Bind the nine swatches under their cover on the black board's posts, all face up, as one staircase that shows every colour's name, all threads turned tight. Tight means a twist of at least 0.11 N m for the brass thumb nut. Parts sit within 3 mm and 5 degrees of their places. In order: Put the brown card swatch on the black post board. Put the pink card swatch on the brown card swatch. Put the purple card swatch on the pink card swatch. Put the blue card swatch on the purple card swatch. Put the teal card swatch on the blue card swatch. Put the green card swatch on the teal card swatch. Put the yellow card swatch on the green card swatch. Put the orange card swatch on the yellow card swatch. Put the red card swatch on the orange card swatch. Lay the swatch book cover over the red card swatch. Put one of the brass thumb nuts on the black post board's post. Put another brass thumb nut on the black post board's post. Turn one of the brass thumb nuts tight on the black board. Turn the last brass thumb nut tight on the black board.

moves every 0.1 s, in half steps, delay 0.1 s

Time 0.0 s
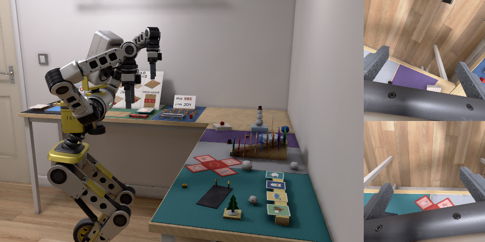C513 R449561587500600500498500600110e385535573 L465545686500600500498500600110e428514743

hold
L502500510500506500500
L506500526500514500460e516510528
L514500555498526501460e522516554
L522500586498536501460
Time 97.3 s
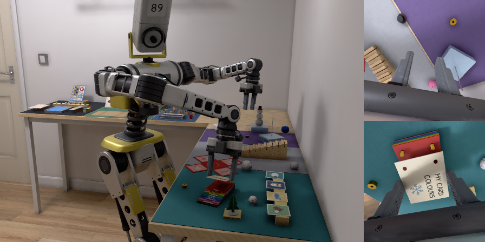C513 R533610518487596476588500452069e478533505 L585583666492599494583510556036e539546715

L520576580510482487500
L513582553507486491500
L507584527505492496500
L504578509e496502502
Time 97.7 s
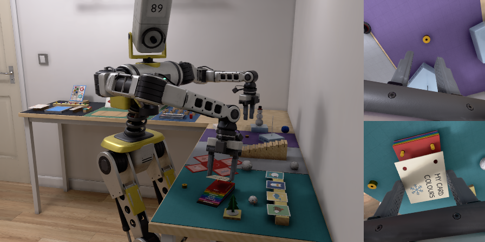C513 R533610518487596476588500452069e478533505 L588602681500600500576500565036e528546719

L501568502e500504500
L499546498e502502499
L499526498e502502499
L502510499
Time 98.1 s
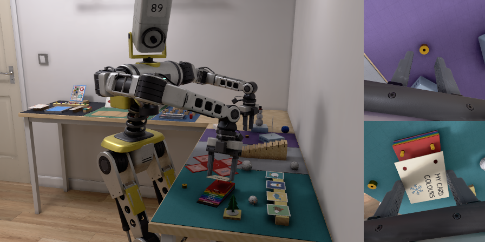C513 R533610518487596476588500452069e478533505 L588613681500600500576500565036e528546719

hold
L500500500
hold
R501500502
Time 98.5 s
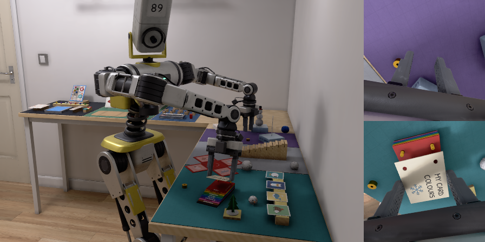C513 R533610518487596476588500452069e478533505 L588614681500600500576500565036e528547719

R505500507500502500500 L497500493
R508502514500504500500 L498500484
R506504515 L496500469
R505506511 L493500455
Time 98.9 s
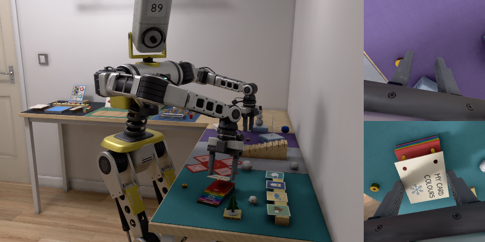C513 R534611520486596476587500450069e479533506 L588614678500600500576500565036e529546719

R505508507 L490500450
R503508503 L491500452
R501506502 L494504464
R500506500 L495506478
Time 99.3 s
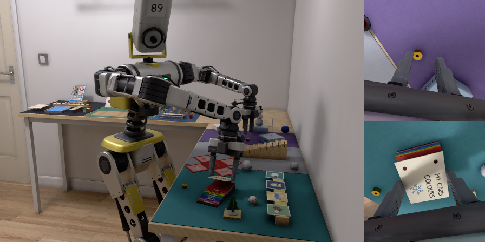C513 R535612521486596476587500450069e480534507 L586614668500600500576500565036e534545717

R500508500 L498510490
R499508498 L500512496
R500508500 L502514499
R500508500 L501514502
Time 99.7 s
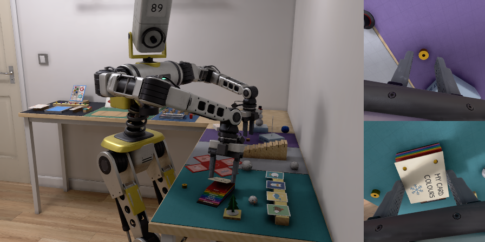C513 R535614521486596476587500450069e480535507 L586616666500600500576500565036e536544716

R501506502 L501516502
R501506502502500499500 L500516500
R501510502514500492500 L500516500
R500512500524500486500 L500514500
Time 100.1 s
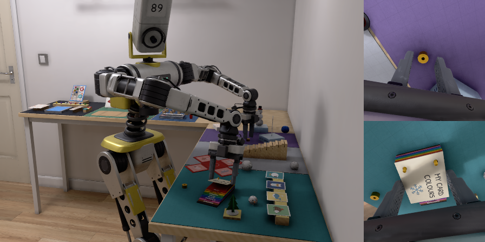C513 R535616522488597480587500450069e479537506 L586620666500600500576500565036e538543715

R499510498524500486500 L499512498
R500508500520500490500 L500510500
R500506500512500493500 L500508500
R499502498507500495513 L500504500500498500472
